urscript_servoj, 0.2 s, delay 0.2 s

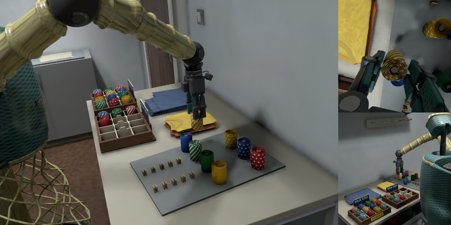R joints 122 16 44 89 125 60 35, 812 -37 153, 1 0 -100, 27 -96 0, 48. Torso joints 637. Base. Camera 721 -1089 630, -1 91 -41, 100 -3 -9
servoj([2.1228, 0.2877, 0.7693, 1.5609, 2.1892, 1.0402, 0.6103])
rq_move(147)
set_torso([0.637])
set_base([0.000, 0.000, 0.0000])

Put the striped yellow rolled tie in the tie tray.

servoj([2.2449, 0.2582, 0.8152, 1.7696, 2.2105, 1.0144, 0.7913])
rq_move(154)
set_base([0.000, 0.000, -0.0003])
